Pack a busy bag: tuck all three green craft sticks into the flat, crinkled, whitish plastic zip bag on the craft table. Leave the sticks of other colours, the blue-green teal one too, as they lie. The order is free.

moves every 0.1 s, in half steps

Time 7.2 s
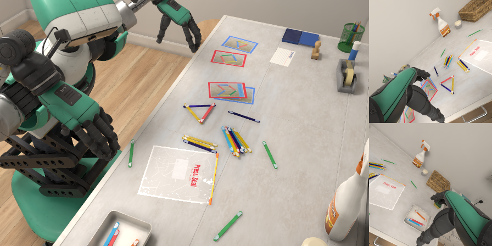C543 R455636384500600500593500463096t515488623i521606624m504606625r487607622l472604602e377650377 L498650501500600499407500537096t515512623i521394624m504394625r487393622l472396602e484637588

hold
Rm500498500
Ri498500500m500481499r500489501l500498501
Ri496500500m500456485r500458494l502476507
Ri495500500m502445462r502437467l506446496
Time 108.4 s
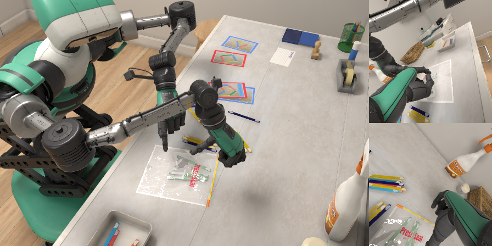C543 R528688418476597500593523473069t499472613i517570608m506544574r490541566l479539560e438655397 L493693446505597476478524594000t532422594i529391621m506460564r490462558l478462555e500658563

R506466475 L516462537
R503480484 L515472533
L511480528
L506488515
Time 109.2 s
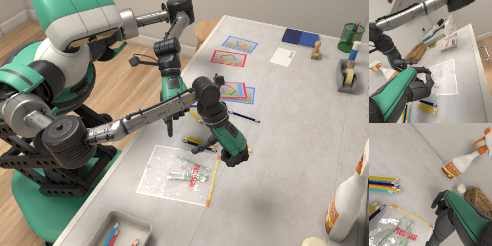C543 R529684415476597500593523473069t499472613i517570608m506544574r490541566l479539560e438654398 L495688453505597477478524595000t532422594i529391621m506460564r490462558l478462555e499657570

hold
hold
hold
hold
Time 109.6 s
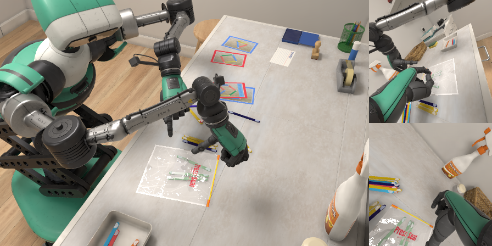C543 R529684415476597500593523473069t499472613i517570608m506544574r490541566l479539560e438654398 L495688453505597477478524595000t532422594i529391621m506460564r490462558l478462555e499657570

done
